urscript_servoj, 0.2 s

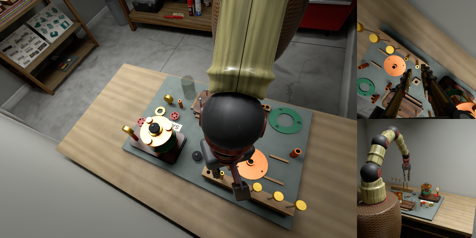R joints -30 44 23 66 0 47 151, 650 356 181, -1 -1 -100, 86 -50 0, 26. Torso joints 413. Base. Camera 753 421 668, -22 -47 -85, -72 67 -19
servoj([-0.5229, 0.7673, 0.4016, 1.1496, -0.0085, 0.8272, 2.6276])
rq_move(204)
set_torso([0.413])
set_base([0.000, 0.000, 0.0000])

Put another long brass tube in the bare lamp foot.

servoj([-0.5217, 0.7901, 0.4024, 1.1324, -0.0025, 0.8100, 2.6224])
set_base([0.000, 0.000, 0.0002])
